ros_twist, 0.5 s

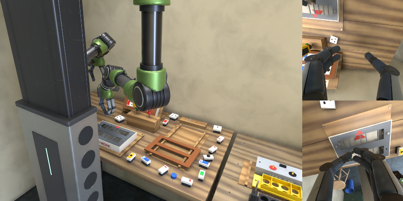R 248 108 140, -1 -3 -100, -15 -99 3, 2, tips 0 -10 146, 12 10 147, -12 7 147. L 374 268 251, 0 0 -100, 0 100 0, 60, tips 0 39 146, 12 -38 147, -12 -38 147. Base. Camera -527 -574 676, 80 44 -41, 49 -87 3

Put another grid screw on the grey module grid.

right_twist: {linear: {x: -0.092, y: 0.085, z: -0.090}, angular: {x: -0.01, y: -0.02, z: 0.21}}
right_gripper: {position: 0.000}
right_thumb: {thumb_x: 0.000, thumb_y: 0.000, thumb_z: 0.000}
right_index: {index_x: 0.000, index_y: 0.000, index_z: 0.000}
right_middle: {middle_x: 0.000, middle_y: 0.000, middle_z: 0.000}
left_twist: {linear: {x: 0.000, y: 0.001, z: 0.000}, angular: {x: 0.00, y: 0.00, z: 0.00}}
left_gripper: {position: 0.060}
left_thumb: {thumb_x: 0.000, thumb_y: 0.000, thumb_z: 0.000}
left_index: {index_x: 0.000, index_y: 0.000, index_z: 0.000}
left_middle: {middle_x: 0.000, middle_y: 0.000, middle_z: 0.000}
cmd_vel: {linear: {x: 0.000, y: 0.000}, angular: {z: 0.000}}
